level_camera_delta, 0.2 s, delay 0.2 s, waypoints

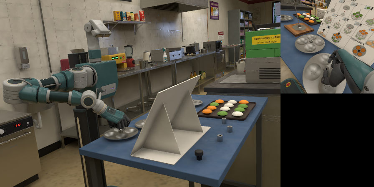R -135 400 1187, 10 91 39, 97 0 -23, 17, tips 17 24 107, 17 69 108, 6 44 74, -10 41 66, -21 39 60. Base. Camera 440, -2 20 98, 100 9 0

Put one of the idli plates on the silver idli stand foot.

R500524500500501500501t500500499i500500500m501500500r500500500l500500500
